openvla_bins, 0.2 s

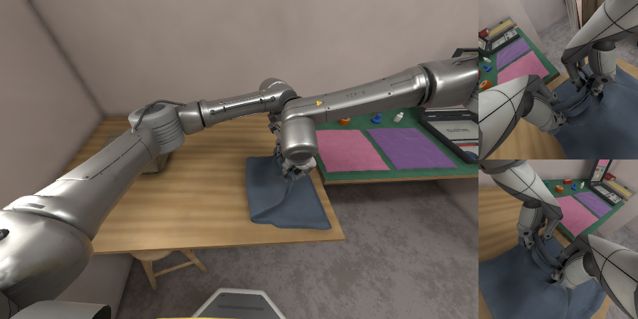R 161 47 612, -28 59 76, 87 -18 46, 1, tips 18 46 133, 26 62 137, 7 64 136, -12 54 129. L 160 -16 673, -23 75 61, -97 -22 -9, 1, tips 17 -39 134, 26 -55 136, 10 -58 136, -11 -48 129. Base. Head 3 48. Camera 1357, 0 -67 -74

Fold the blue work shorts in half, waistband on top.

137 133 133 127 127 129 1 128 128 128 128 128 128 128 128 128 128 128 128 136 133 133 127 126 130 0 128 128 128 128 128 128 128 128 128 128 128 128 128 128 128 128 128
